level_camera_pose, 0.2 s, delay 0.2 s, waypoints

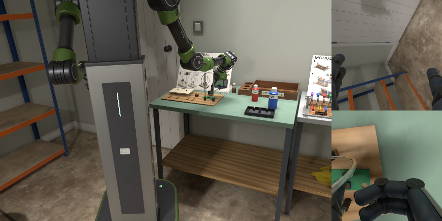R 348 569 1691, 8 99 -7, 86 -11 -50, 37, tips 0 -75 145, 12 -22 98, -12 -22 97. L -451 466 1576, 0 50 87, 0 87 -50, 126, tips 0 75 145, 12 -74 147, -12 -74 147. Base. Camera 1367, -2 37 93, 100 6 0
R587642673508599493586489450037t500500500i500500500m500500500 L387616644500550587500587450126t500500500i500500500m500500500 B500500500

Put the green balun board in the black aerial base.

R584644675507599493586490450036i500500501 L387616644500550587499587450126 B500501500
